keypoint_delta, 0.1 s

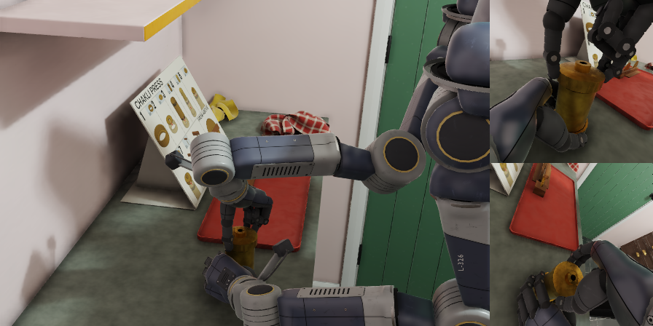R 8 598 919, 1 100 0, 53 0 85, 58, tips 15 10 125, 24 83 125, 6 83 125, -10 43 56, -22 42 51. L 12 686 921, 27 61 75, 84 23 -49, 58, tips 15 -10 124, 21 -81 125, 4 -85 125, -12 -82 122, -27 -80 109. Base. Camera 1511, 1 44 90, 100 -3 0

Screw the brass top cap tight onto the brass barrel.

R500500501507499513492499489t500504500i500498500m500498500r500500500l501499500 L500500500488497507513504493t499484499i500508499m500507499r501502500l499500500 B500500500
